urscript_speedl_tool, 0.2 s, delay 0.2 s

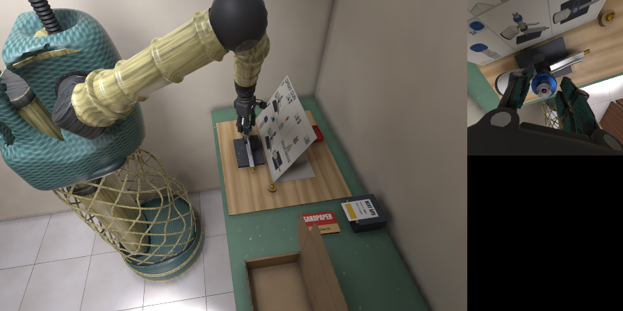R 9 822 863, 0 100 0, -49 0 -87, 52. Base. Camera 1014, -5 76 64, 100 6 0

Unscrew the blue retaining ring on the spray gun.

speedl(in_tool([0.000, 0.000, 0.000, -0.02, 0.03, 2.02]), a=5)
rq_move(136)
set_base([0.000, 0.000, 0.00])
